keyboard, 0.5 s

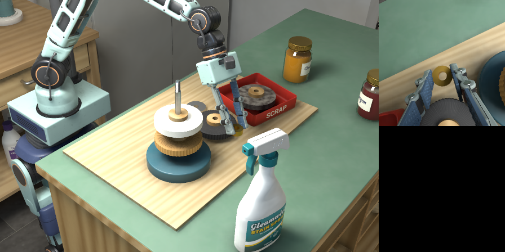R 125 740 1014, 30 86 -40, -79 0 -61, 33. Base. Camera 842, 0 59 80, 100 0 0

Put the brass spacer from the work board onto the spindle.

> a42 r103 s13 e4 x5
